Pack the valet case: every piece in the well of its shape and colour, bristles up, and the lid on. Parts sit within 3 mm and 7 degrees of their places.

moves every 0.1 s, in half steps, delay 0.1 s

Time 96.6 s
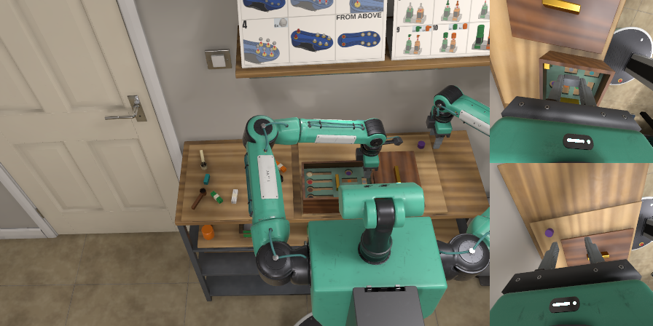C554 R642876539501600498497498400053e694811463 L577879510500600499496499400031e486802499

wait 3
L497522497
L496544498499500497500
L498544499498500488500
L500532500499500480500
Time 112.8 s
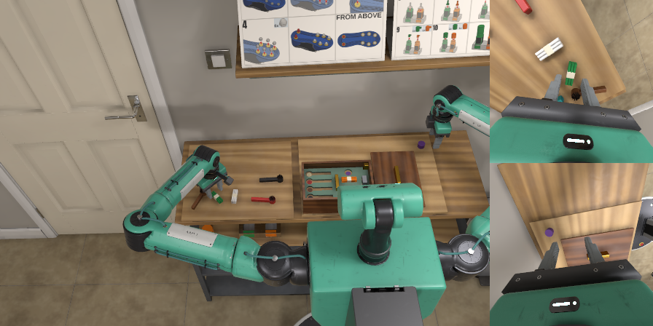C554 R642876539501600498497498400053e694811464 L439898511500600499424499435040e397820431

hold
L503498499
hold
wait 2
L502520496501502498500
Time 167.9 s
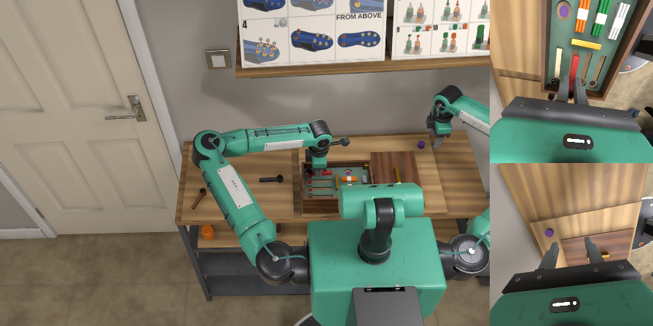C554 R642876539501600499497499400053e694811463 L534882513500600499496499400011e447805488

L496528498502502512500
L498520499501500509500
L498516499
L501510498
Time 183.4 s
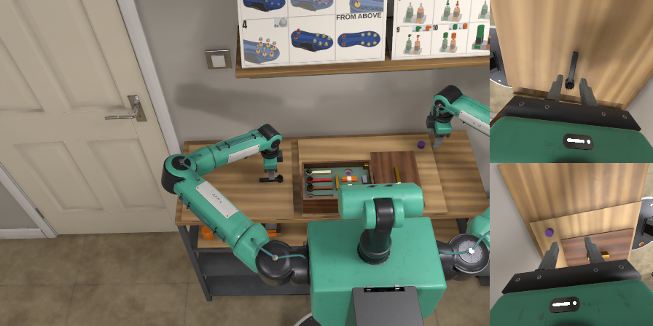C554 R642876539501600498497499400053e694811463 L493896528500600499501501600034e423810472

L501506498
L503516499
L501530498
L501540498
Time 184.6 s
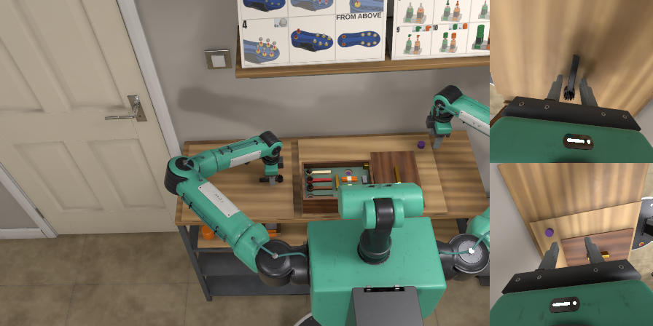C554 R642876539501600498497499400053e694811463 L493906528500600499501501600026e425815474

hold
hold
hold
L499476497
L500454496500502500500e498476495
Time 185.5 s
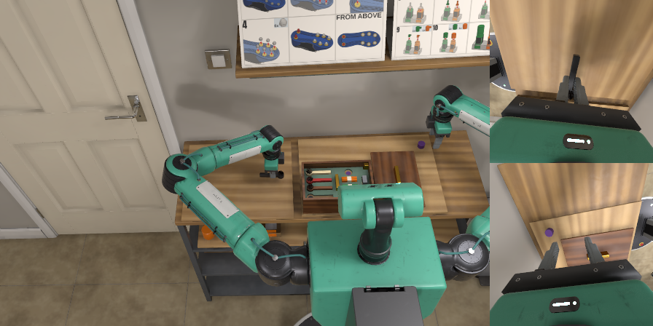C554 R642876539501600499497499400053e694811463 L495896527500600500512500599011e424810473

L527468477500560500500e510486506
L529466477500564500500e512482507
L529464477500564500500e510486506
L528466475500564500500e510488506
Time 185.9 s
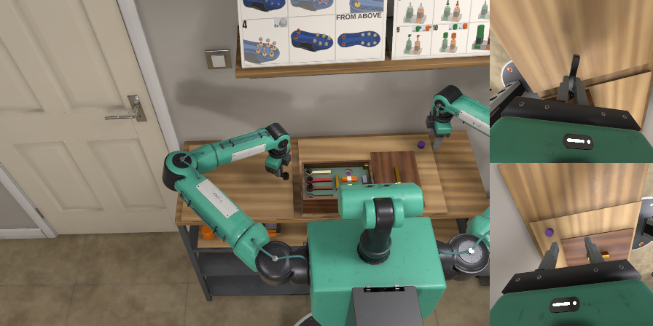C554 R642876539501600498497498400053e694811463 L500889523500600500555500584011e425807473

L528466475500564500500
L528466475500564500500
L529466477500564500500
L529470477500564500500
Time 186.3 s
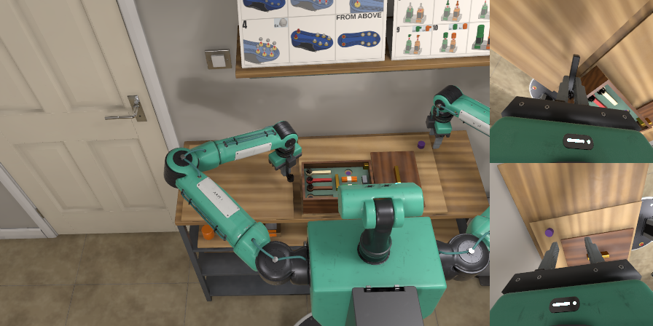C554 R642876539501600498497498400053e694811463 L507881517500600500588500547011e426804474

L530480475500564500500e517490511
L528492475499564502500e518492514
L527496477500564500500e518498514
L527498477498564499500
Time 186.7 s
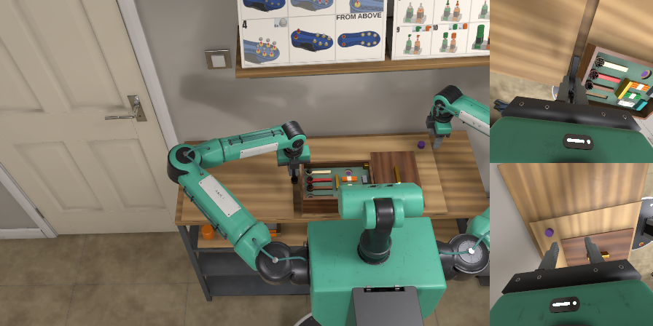C554 R642876539501600498497498400053e694811463 L513877512500600500600500499011e429802476

L528498475500564500500
L528498475500564500500
L527498477500564500500
L529500477500564500500e519502517
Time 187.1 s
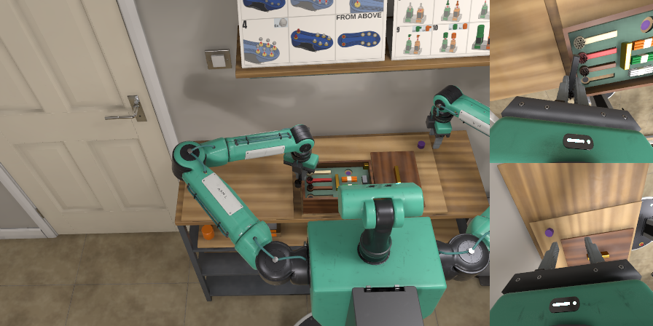C554 R642876539501600498497498400053e694811463 L520877507500600500587500451011e432803478

L530500475500564500500e524496516
L528498475500564500500
L527498477500564500500
L527498477500562500500
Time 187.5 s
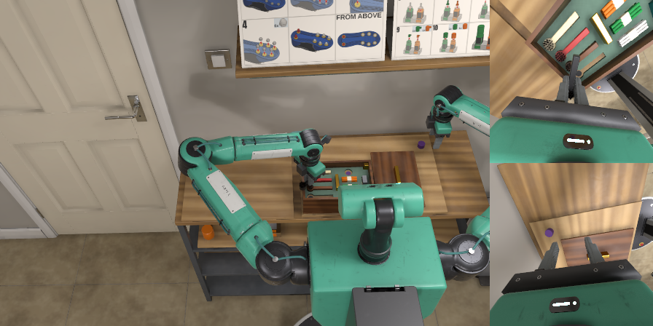C554 R642876539501600498497498400053e694811463 L526877502500600500553500415011e437803482

L525500476500560500500e520502515
L524502479498554499500e523500514
L518506483498542499500
L512508487501528498500
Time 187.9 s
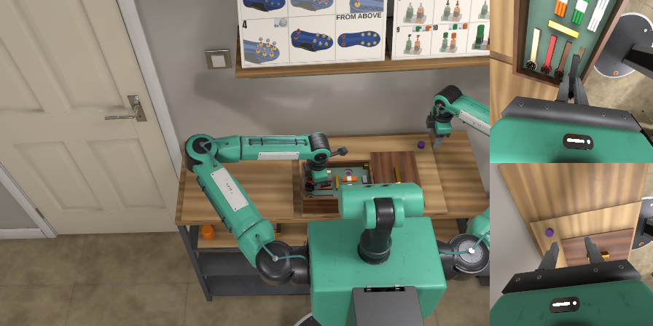C554 R642876539501600498497499400053e694811463 L532877498500600499510499400011e441803485

L505506493501514498500
hold
hold
hold
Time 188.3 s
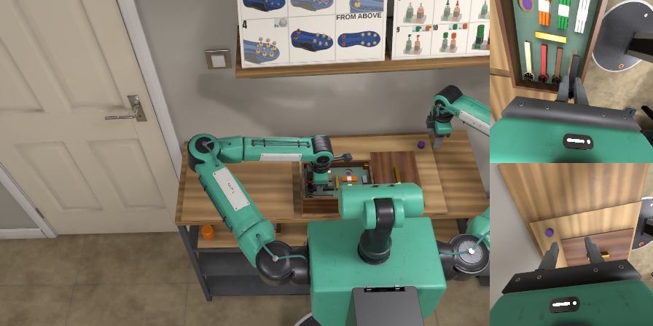C554 R642876539501600498497499400053e694811463 L534879497501600499496499400011e443804486

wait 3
L499522497
L499544497501500503500
L496542498501500507500
L496528500502500512500
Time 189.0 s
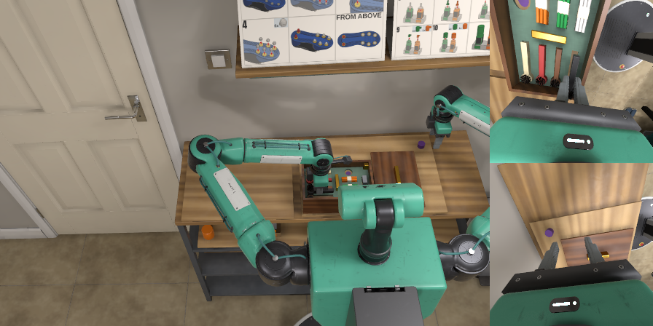C554 R642876539501600499497499400053e694811463 L534884496500600499496499400011e443807487

L497520497
L500516496
L501510498
L503504499
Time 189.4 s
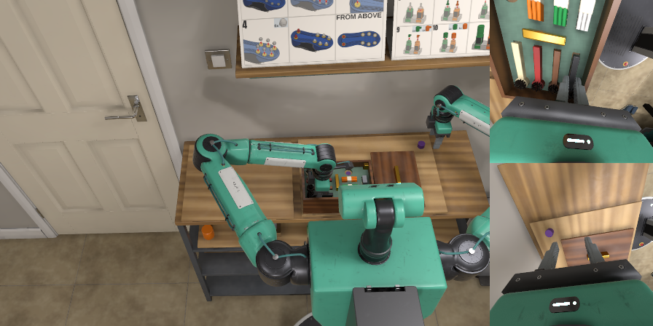C554 R642876539501600498497498400053e694811463 L534889496495600500496499400011e447809489

L503502499499500497500
L501502498500500494500
L499504497501500492500
L496504498501500492500
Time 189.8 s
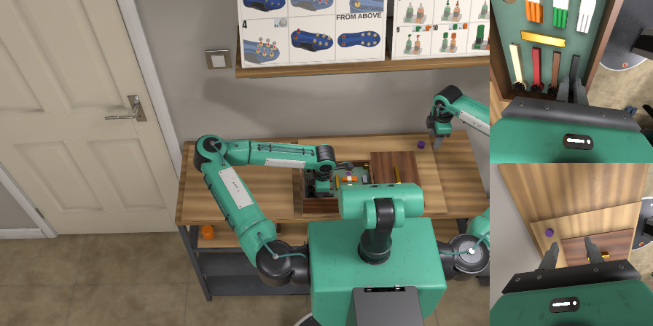C554 R642876539501600498497498400053e694811463 L534890496497600499496499400011e446810489

L496502498500500496500
hold
hold
L499498497500500500510
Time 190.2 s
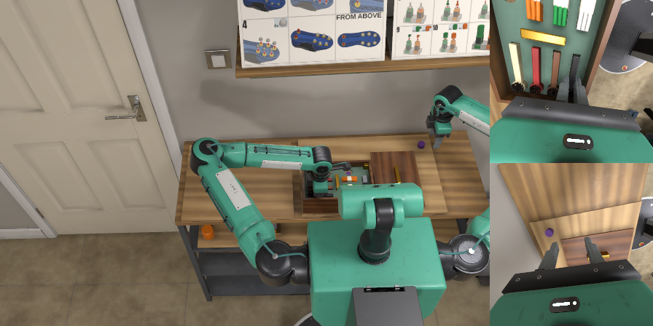C554 R642876539501600498497499400053e694811463 L534891497500600499496500400011e444811488

L499498497500500500506
hold
hold
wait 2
R497514512500506500496 L499486497
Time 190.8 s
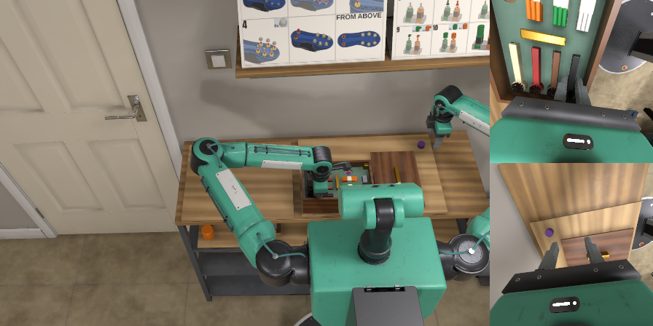C554 R642876539501600498497498400053e694811463 L534891496500600499496499400017e444811488

R497532529500512500500 L499472497e499482497
R495550543500518500500 L498460499e498474495
R493562553503522499500 L496452498
R494566556503522499500 L484456498
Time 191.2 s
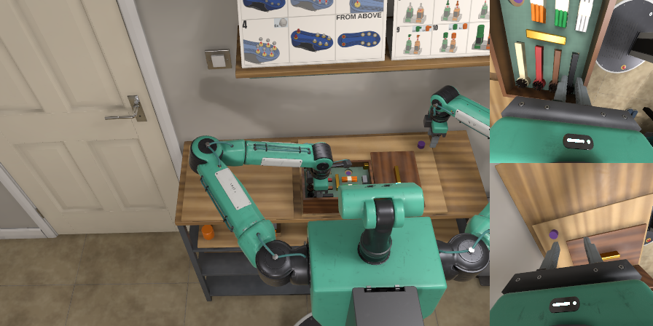C554 R641885547501600498486498401049e688816470 L534884496500600499497500400017e443806487

R496560552500520500500 L466464499
R495544539500516500500 L440476499
R494528526503510499500 L418486499
R497512512 L406492498e422504438
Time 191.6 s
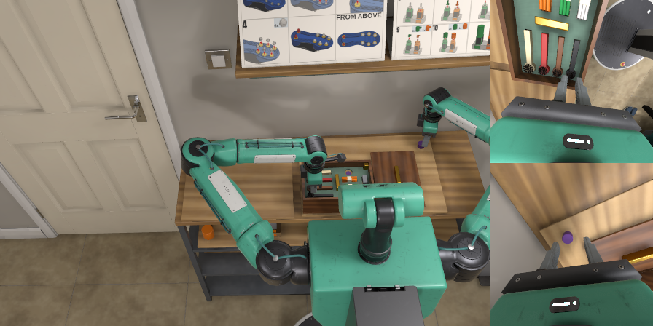C554 R641896557500600498473498404049e682820476 L526878497500600500496500400017e436805481

L401492498e422506431
L405490500e429510430
L415492502e439510434
L435496499
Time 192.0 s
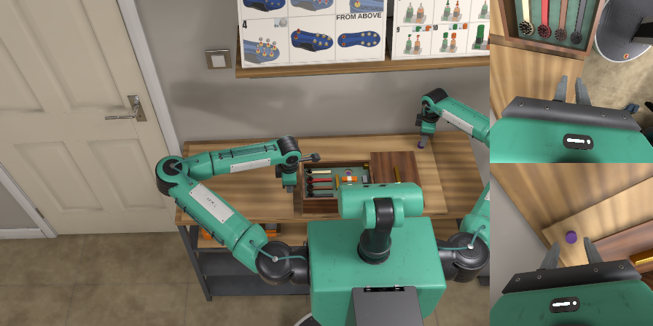C554 R641898558501600499472499404049e681821477 L505876497500600500497500400017e418806466

L459496500
R501498498500502500500 L481496499
hold
L501498498
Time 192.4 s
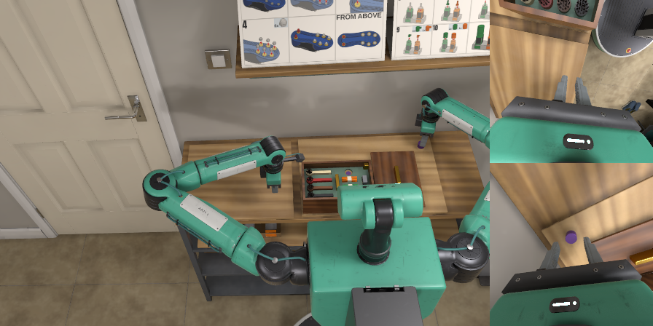C554 R641898558501600499471499404049e681822477 L495876497500600499496499400017e411808457

hold
R499500497
R500510494
R503522493
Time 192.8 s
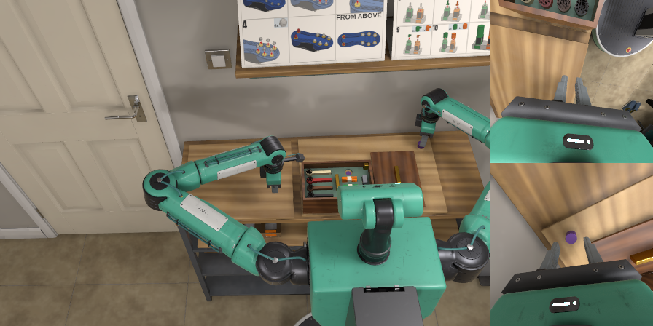C554 R640898558501600499471499404049e681822478 L495876497500600500497500400017e411808457

R504526495
R502524496
R499520497
R499516497
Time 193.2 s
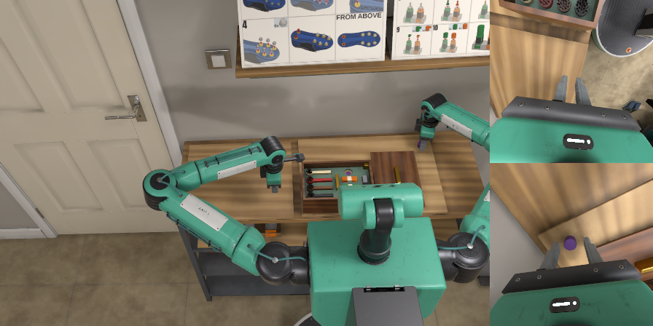C554 R641904557501600499471499404049e681824477 L495876497500600500497500400017e411808457

R501508498
hold
hold
R499498497500500500467
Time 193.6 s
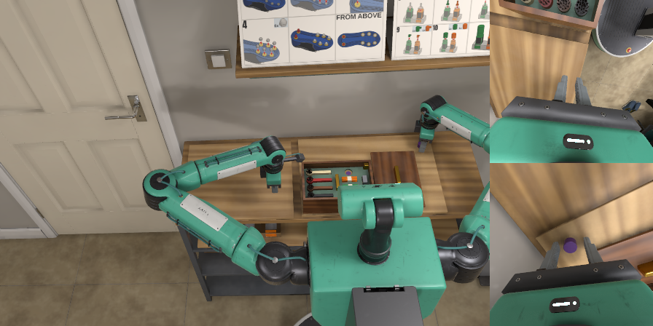C554 R641906557501600499471499404049e680825478 L495876497500600500497500400017e411808457

hold
hold
hold
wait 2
R499476497
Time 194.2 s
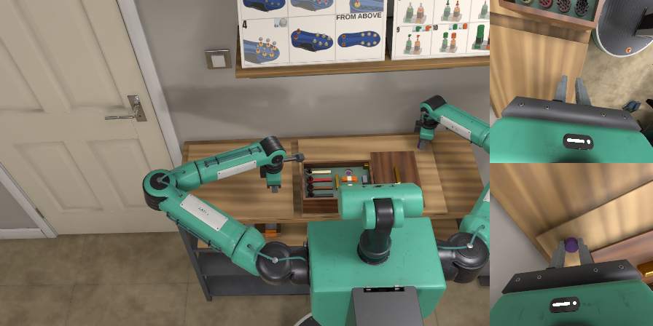C554 R641906557501600499471499404026e680825478 L495876497500600500497500400017e411808457

R495454496
R484448491500506500500
R467456484500512500500
R444462473500522500500e491472505
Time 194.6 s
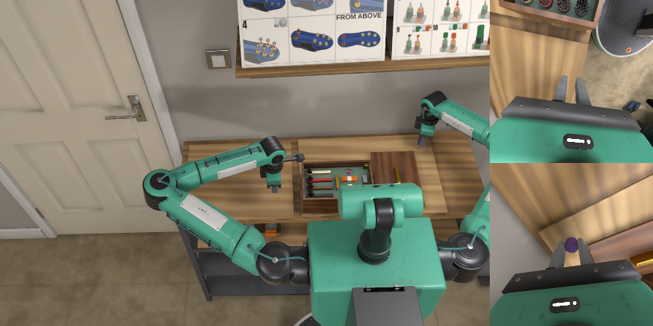C554 R639898557501600499469499405026e681822477 L495876497500600500497500400017e411808457

R425464462500530500500e488476508
R414462458500532500500e481482514
R412462457500534500500e476476516
R411464454499536502500
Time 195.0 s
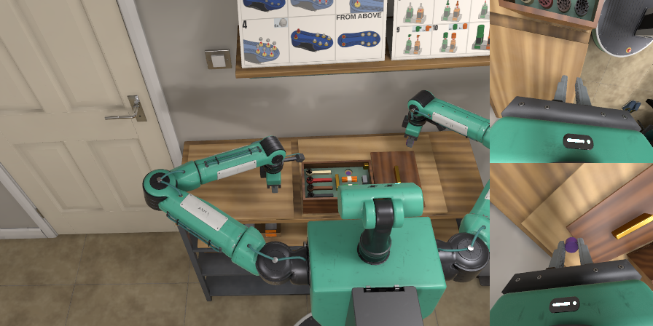C554 R624890550501600500450500413026e679817478 L495876497500600499497499400017e411808457

R411464454499534502500
R410462456500534500500
R410462456500536500500
R411468454497536501500
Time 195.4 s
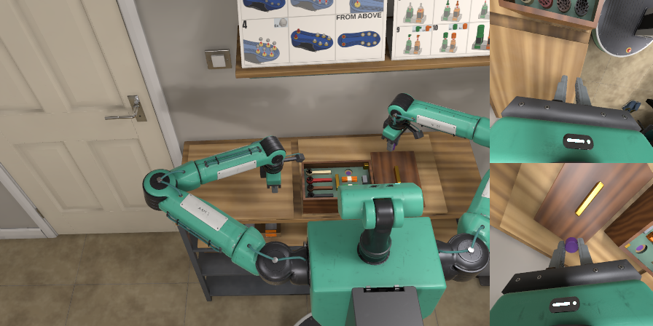C554 R604882541501600500429501430026e673811482 L495876497500600499497499400017e411808457

R411472454499536502500
R411482454500536500500
R411494454500536500500e441484528
R414500458500534500500
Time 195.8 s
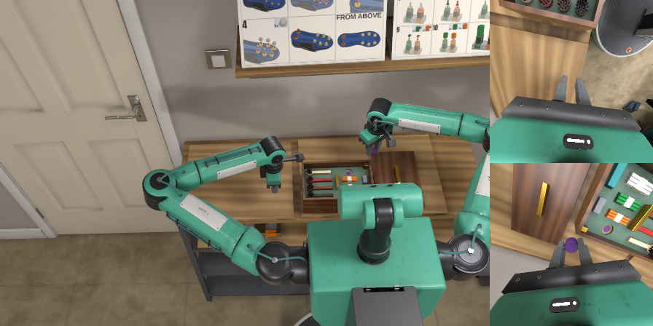C554 R583877531501600500412501452026e663807487 L495876497500600500497500400017e411808457

R422502459500530500500
R441506469499524502500
R463508480499516502500
R485504489
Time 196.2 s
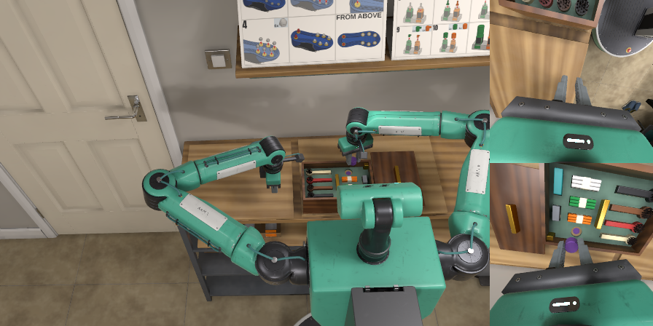C554 R566878523502600499404501474026e651805492 L495876497500600500497500400017e411808458

hold
hold
R501498498
hold
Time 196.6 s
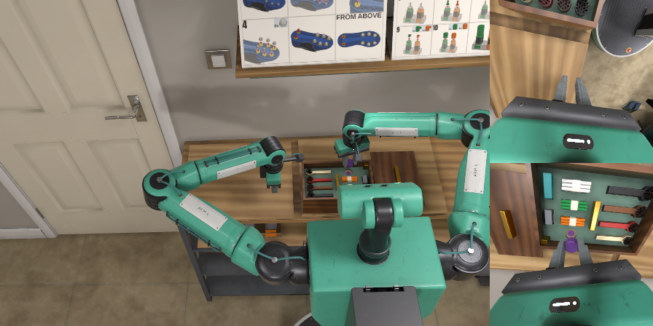C554 R564878522501600499403501477026e650805493 L495876497500600500497500400017e412808458

hold
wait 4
R503498497
R505498498
hold
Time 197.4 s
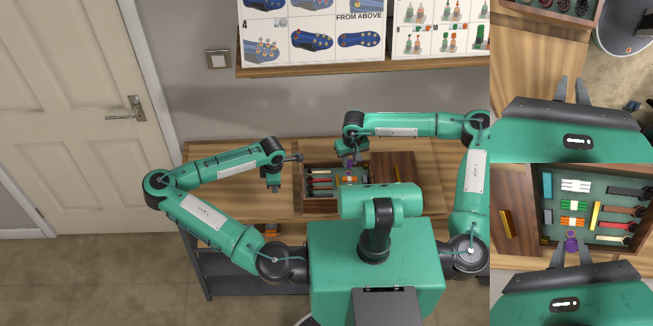C554 R564878522501600499403501476026e650806493 L495876497500600500497500400017e411808457

hold
hold
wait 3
R502520496
R502540496
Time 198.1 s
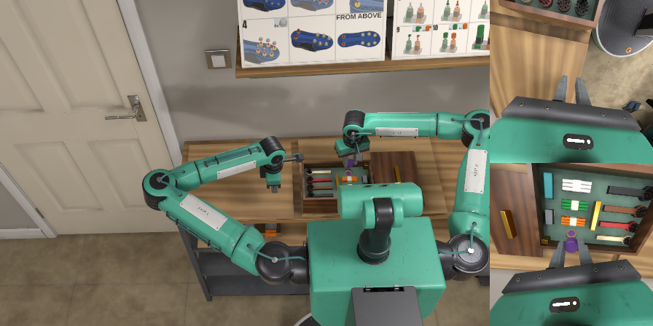C554 R564879522501600499403501476026e650806493 L495876497500600500497500400017e411808457

R503542497
R503534499502502501500
R501526498
R501518498
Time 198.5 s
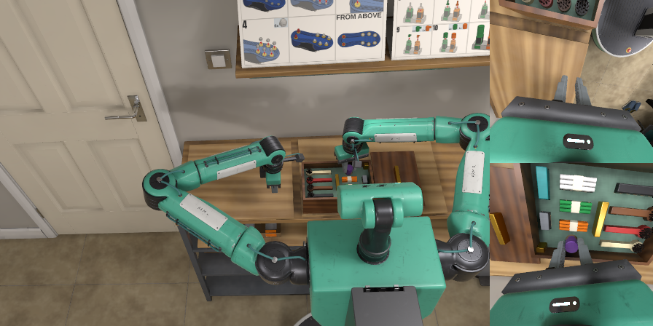C554 R564888522501600499403501477026e649810494 L495876497500600499497499400017e411808457

R501512498
R501508498
R501504498
hold
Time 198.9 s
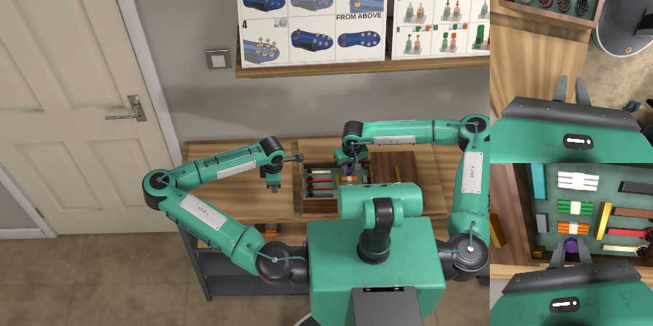C554 R564891522501600500403501477026e649812494 L495876497500600500497500400017e411808457

hold
R503498497
R503498497500500500510
R503498499500500500507
R501498498
hold
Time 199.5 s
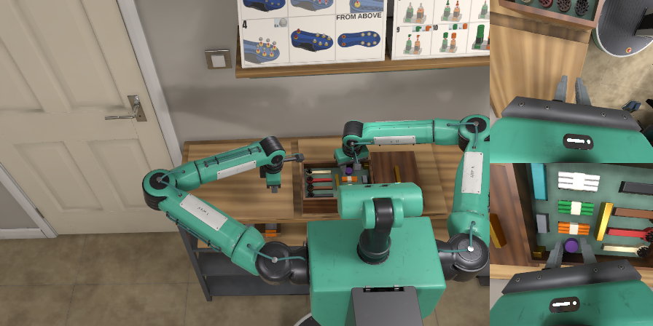C554 R564891522501600500403501477033e649812494 L495876497500600500497500400017e411808457

hold
hold
R501486498 L481498499
R501472498 L460498498
R502460496 L444498499
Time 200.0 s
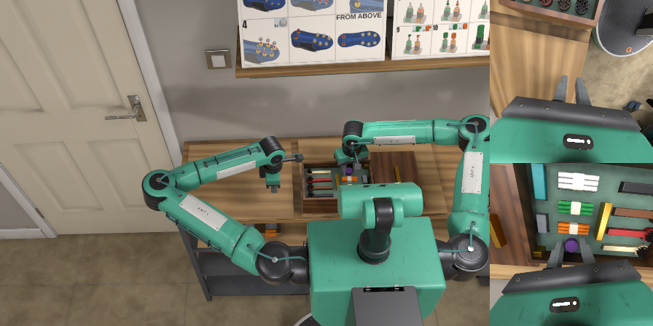C554 R564890522501600500403501477033e649812494 L493876498500600499497499400017e410808456

R503454497 L438496498
R520458498500502500500e515476491 L446496499
R540468497500506500500e530478484 L466498499
R565482499500510500500 L486498498
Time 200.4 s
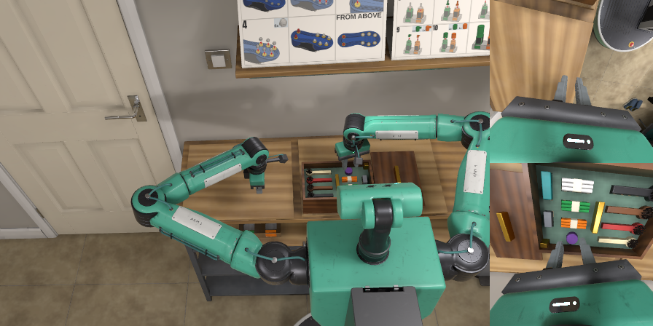C554 R565881521501600500403501478033e651807492 L480875498500600500497500400017e404812445

R588494497500514500500
R598500497500518500500
R601504496500518500500
R590516496500516500500
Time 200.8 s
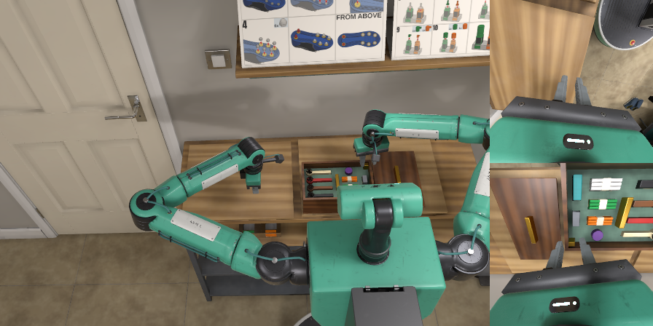C554 R583879521501600500401501488033e666806485 L478875498500600500496500400017e403812443

R577530497500512500500
R571544497498512499500e545520471
R568550498500512500500e537522474
R555542499500510500500e531520478
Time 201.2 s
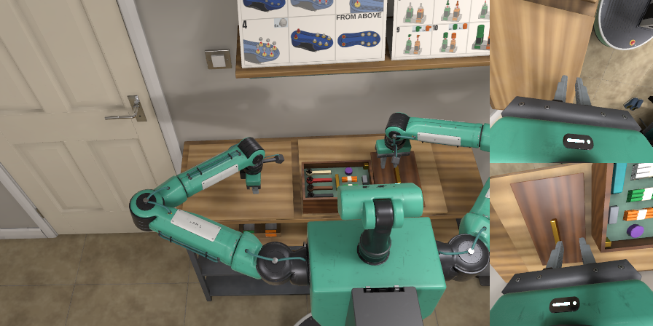C554 R601886521501600499400501499033e680809477 L478875498500600500497500400017e403812443

R536528497500506500500
R518512499
hold
hold
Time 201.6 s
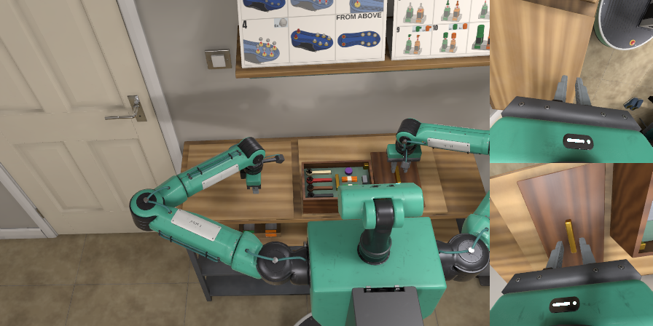C554 R610893521501600499400501504033e685812473 L478875498500600500497500400017e403812443

hold
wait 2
L503498499
hold
hold
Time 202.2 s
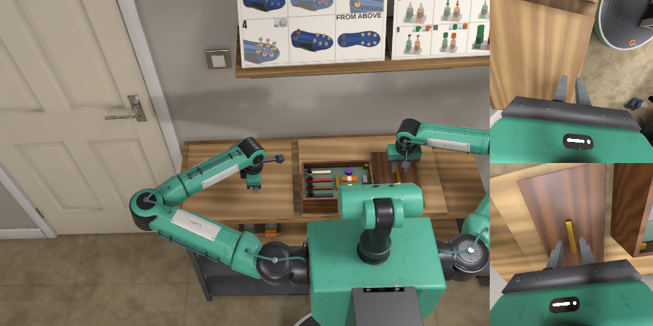C554 R610892521501600499400501504033e685812473 L479875498500600500497500400017e403812444

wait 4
R501512498
R502526496
R501538498
R501542498
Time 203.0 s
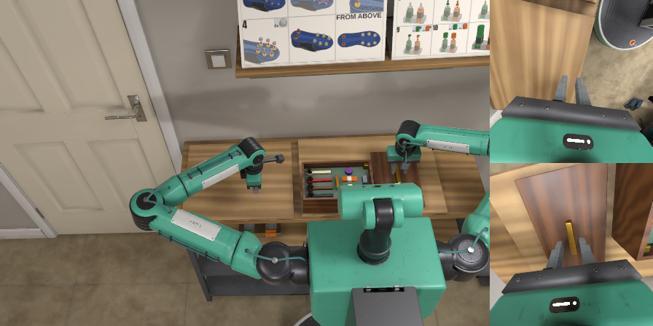C554 R610895521501600499400501504033e685814474 L479875498500600500497500400017e403812444

R501534498
R499520497
R499508497
hold
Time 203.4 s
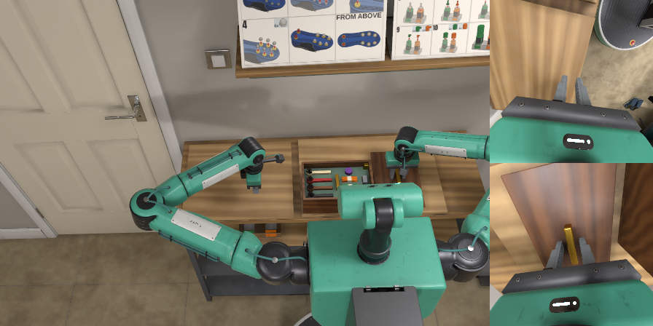C554 R610903521501600499400501504033e684818475 L479875498500600500497500400017e403812444

hold
R503498499500500500467
hold
hold
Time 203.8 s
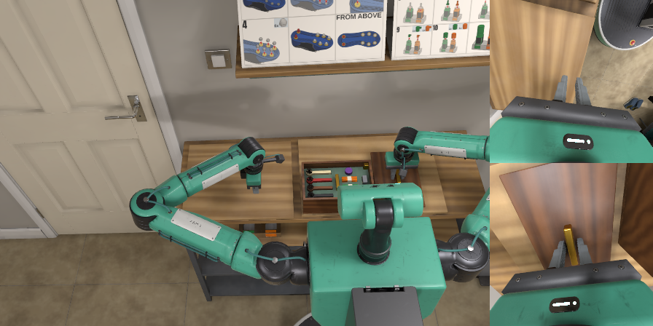C554 R610903521501600499400501504015e684818475 L479875498500600500497500400017e403812444

hold
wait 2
R501474498
R499448497
R491420496502494501500e500462496
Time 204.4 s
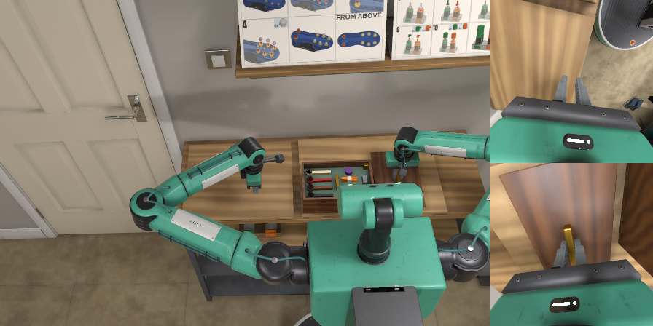C554 R610902521501600499400501504014e684817474 L479875498500600499497499400017e403812444

R484400496503488499500e494452498
R481400494501486498500e491456501
R477412493500484500500e488460502
R468442493499476502500
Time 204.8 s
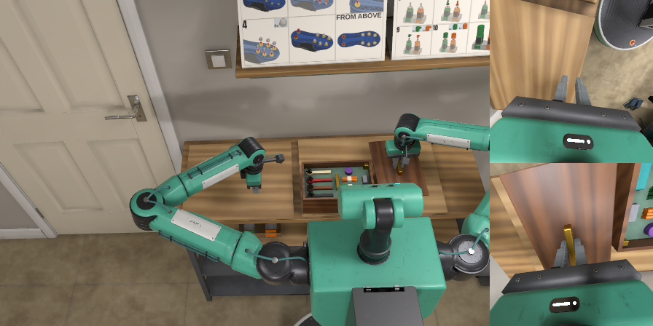C554 R607882520502600500400502497014e684808473 L479875498500600500497500400017e403812444

R458466491500466500500
R443484487500454500500
R429492484500444500500
R421496482500438500500
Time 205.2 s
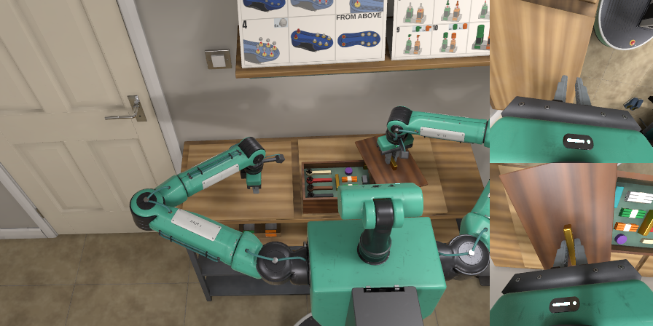C554 R597874519501600500404501470014e678804477 L479875498500600500497500400017e403812444

R419498482500436500500
R417498481499436502500e436502539
R418496479499436502500e434498535
R418496479501436503500e432502533
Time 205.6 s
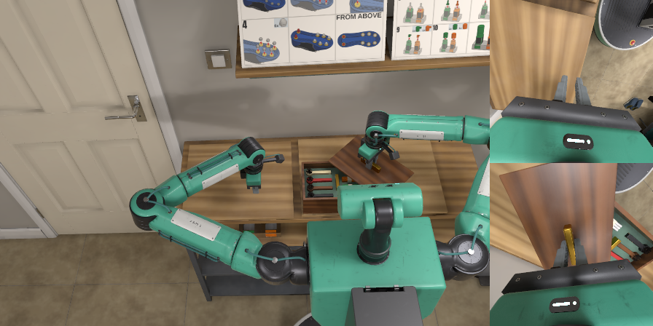C554 R579874515501600499430500428014e665804486 L479875498500600500497500400017e403812444

R419498482502436501500
R425498482500440500500
R431500483500444500500
R447502487499458502500
